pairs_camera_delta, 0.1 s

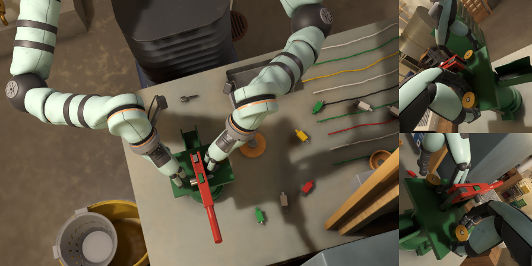R -59 83 1127, 9 30 95, 60 74 -30, 33, tips 13 16 104, 20 61 106, 5 63 105. L 50 52 1127, 10 31 94, 71 -69 15, 31, tips 12 -18 104, 20 -61 105, 5 -61 105. Base. Camera 1303, -9 -31 -94

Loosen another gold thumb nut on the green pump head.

R: position x=+0 y=+0 z=+0 rotation rx=+1.9 ry=+8.5 rz=+26.1 grip=-4 thumb thumb_x=-1 thumb_y=+3 thumb_z=+0 index index_x=+0 index_y=-4 index_z=+0 middle middle_x=+0 middle_y=-3 middle_z=+0 | L: position x=+0 y=+0 z=+0 rotation rx=+2.7 ry=+7.9 rz=+26.2 grip=-2 thumb thumb_x=+0 thumb_y=-3 thumb_z=+0 index index_x=+0 index_y=+2 index_z=+0 middle middle_x=+0 middle_y=+2 middle_z=+0 | base forward=+0 left=+0 turn_left=+0.0
